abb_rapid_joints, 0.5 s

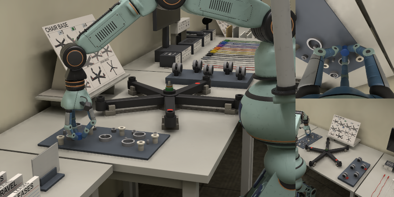R joints -34 60 60 -5 54 17, 520 374 43, 0 0 -100, 94 35 0, 17, tips 0 -16 146, 14 8 145, -14 8 146. Torso joints 285. Base. Camera -206 1663 582, 34 -90 -28, -94 -35 -2
MoveAbsJ [-34.4,60.3,59.8,-5.0,54.1,16.9], vmax, fine, tool0;
g_MoveTo 16.6;
Set_thumb [0.0,-16.0,145.7];
Set_index [14.1,8.0,145.4];
Set_middle [-14.4,8.5,145.9];
Set_torso [285.2];
Set_base [0.0,0.0,0.0];

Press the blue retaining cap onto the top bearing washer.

MoveAbsJ [-27.5,45.2,85.8,-4.9,42.9,10.7], vmax, fine, tool0;
g_MoveTo 1.6;
Set_thumb [0.0,4.7,134.5];
Set_index [-10.7,-5.6,128.5];
Set_middle [11.7,-6.6,127.9];
Set_base [-0.3,-0.2,0.0];
